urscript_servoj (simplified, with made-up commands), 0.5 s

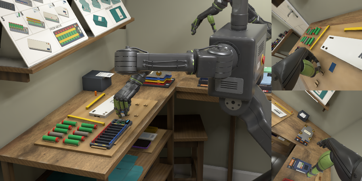R joints -39 76 91 136 99 -103 33, 267 -381 266, 0 0 -100, 100 0 0, 96, tips 15 -12 123, 21 106 124, 4 106 125, -13 107 122, -28 104 102. L joints 94 29 -111 110 65 -104 146, 450 179 25, 1 4 -100, -44 -90 -4, 4, tips 15 -34 124, 15 -61 126, 7 -45 63, -10 -42 56, -22 -41 51. Torso joints 344. Base. Camera -307 1585 721, 41 -84 -35, -90 -43 -3
right: servoj([-0.6784, 1.3232, 1.5926, 2.3703, 1.7192, -1.7957, 0.5682])
right: rq_move(0)
right: set_thumb([0.015, -0.012, 0.123])
right: set_index([0.021, 0.106, 0.124])
right: set_middle([0.004, 0.106, 0.125])
right: set_ring([-0.013, 0.107, 0.122])
right: set_little([-0.028, 0.104, 0.102])
left: servoj([1.6403, 0.4979, -1.9430, 1.9216, 1.1351, -1.8115, 2.5524])
left: rq_move(245)
left: set_thumb([0.015, -0.034, 0.124])
left: set_index([0.015, -0.061, 0.126])
left: set_middle([0.007, -0.045, 0.063])
left: set_ring([-0.010, -0.042, 0.056])
left: set_little([-0.022, -0.041, 0.051])
set_torso([0.344])
set_base([0.000, 0.000, 0.0000])

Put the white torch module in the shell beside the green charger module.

right: servoj([-0.6784, 1.3242, 1.5928, 2.3708, 1.7196, -1.7958, 0.5699])
left: servoj([1.6309, 0.5051, -1.9346, 1.8753, 1.1536, -1.8232, 2.5657])
left: rq_move(255)
left: set_thumb([0.016, -0.040, 0.122])
left: set_index([0.016, -0.054, 0.124])
left: set_ring([-0.010, -0.043, 0.055])
left: set_little([-0.022, -0.042, 0.051])
set_base([0.000, 0.000, -0.0001])
